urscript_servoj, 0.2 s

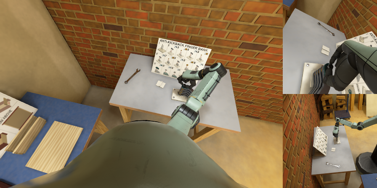R joints 38 41 61 37 -99 -82, 648 -285 982, 0 -1 -100, 63 78 -1, 8, tips 23 37 128, 24 76 131, 8 52 90, -13 49 79. Torso joints 743. Base. Camera 99 3 1709, 53 3 -85, 5 -100 0
servoj([0.6568, 0.7220, 1.0594, 0.6457, -1.7221, -1.4320])
rq_move(237)
set_thumb([0.023, 0.037, 0.128])
set_index([0.024, 0.076, 0.131])
set_middle([0.008, 0.052, 0.090])
set_ring([-0.013, 0.049, 0.079])
set_torso([0.743])
set_base([0.000, 0.000, 0.0000])

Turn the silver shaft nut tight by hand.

servoj([0.6460, 0.8294, 0.8541, 0.6462, -1.7860, -1.6725])
set_thumb([0.022, 0.037, 0.129])
set_index([0.023, 0.076, 0.130])
set_ring([-0.013, 0.049, 0.080])
